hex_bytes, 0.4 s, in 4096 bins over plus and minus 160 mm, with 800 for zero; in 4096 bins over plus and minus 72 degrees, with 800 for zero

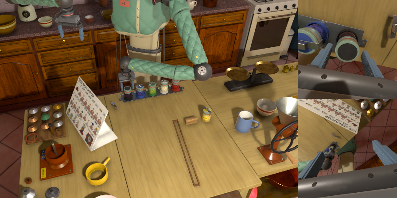R -425 720 1376, 0 100 0, -96 0 27, 110. L -156 1202 1531, 0 100 0, -96 0 -28, 66. Base. Camera 1297, 0 65 76, 100 0 0

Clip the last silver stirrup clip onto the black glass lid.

80080080080080080000080D82371A80580082A65A800800800
